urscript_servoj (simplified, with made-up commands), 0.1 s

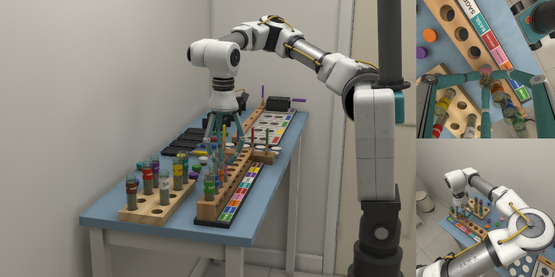R joints 121 36 -104 112 -72 84 136, 431 -60 970, 0 0 -100, -44 90 0, 21, tips 0 -17 199, 15 9 199, -15 9 199. Torso joints 272. Base. Camera 96 1334 1467, 25 -92 -29, -97 -26 0
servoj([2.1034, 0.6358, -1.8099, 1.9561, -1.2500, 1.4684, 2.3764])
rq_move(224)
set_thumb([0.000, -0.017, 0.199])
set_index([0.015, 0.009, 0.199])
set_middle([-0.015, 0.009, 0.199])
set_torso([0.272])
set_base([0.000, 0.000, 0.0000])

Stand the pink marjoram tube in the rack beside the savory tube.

servoj([2.1032, 0.6379, -1.8100, 1.9565, -1.2501, 1.4691, 2.3746])
rq_move(226)
set_index([0.016, 0.008, 0.199])
set_base([0.000, 0.000, 0.0001])
